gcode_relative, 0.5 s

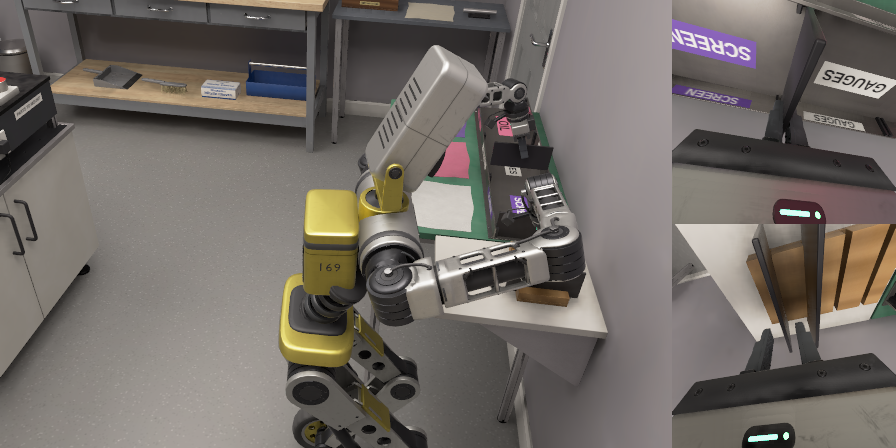R 464 71 110, 34 -5 -94, 13 99 0, 32. L 522 584 120, 34 -5 -94, 13 99 0, 6. Base. Camera -88 -1051 1002, 2 81 -58, 100 0 4

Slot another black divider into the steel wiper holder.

T2 G91 G1 X2.4 Y-0.9 Z-9.6 A0.0 B0.0 C0.0 S0.0
